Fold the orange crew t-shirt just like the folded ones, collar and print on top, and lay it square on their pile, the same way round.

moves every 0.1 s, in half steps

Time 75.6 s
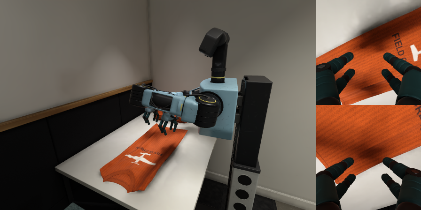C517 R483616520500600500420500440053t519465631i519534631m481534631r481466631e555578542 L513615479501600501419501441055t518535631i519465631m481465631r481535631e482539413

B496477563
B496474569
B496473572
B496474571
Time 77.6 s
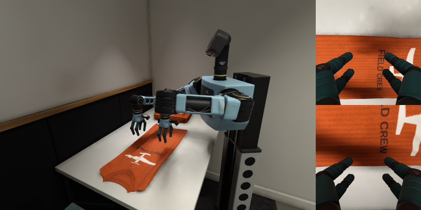C517 R464621491500600500453500412057t519464631i519537631m481537631r481463631e520580541 L508621467500600501452501412058t518537631i519463631m481463631r481537631e508542394

R502552501 L502552501
R502550499 L502552501
R502550499 L502552499
R502552499 L502552499499500502500
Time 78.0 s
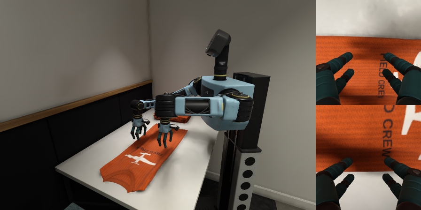C517 R464629491500600500453500412057t519464631i519537631m481537631r481463631e522583540 L508629467500600501452501412058t518537631i519463631m481463631r481537631e508547396

R502550499 L502550499
R502546499 L502546501
R502538501 L502538499500498500500
R502528499 L502528499
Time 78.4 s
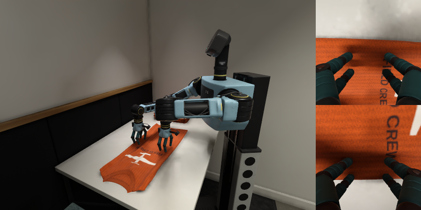C517 R464638491500600500453500412057t519464631i519537631m481537631r481463631e523585539 L508638467500600500452500412058t518537631i519463631m481463631r481537631e508551398

R502516499 L501518498
hold
hold
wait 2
R501504498 L502502499
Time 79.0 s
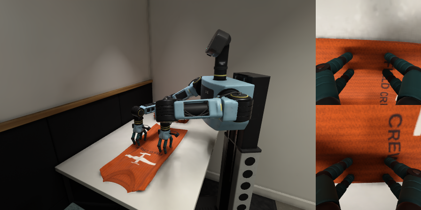C517 R464640491500600500453500412057t519464631i519537631m481537631r481463631e524586539 L508640467500600500453500412058t518537631i519463631m481463631r481537631e508552398

R501506498 L502506499
R502508499 L502508499
R502508499 L502508499
R502508499 L502508499
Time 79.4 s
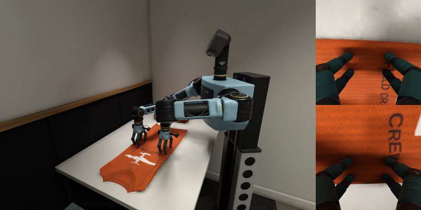C517 R464641491500600500453500412057t519464631i519537631m481537631r481463631e524586539 L508641467500600500453500412058t518537631i519463631m481463631r481537631e508553399

R502508499 L502508499
R502510499 L501508498
R501510498 L501508498
R501508498 L501508498
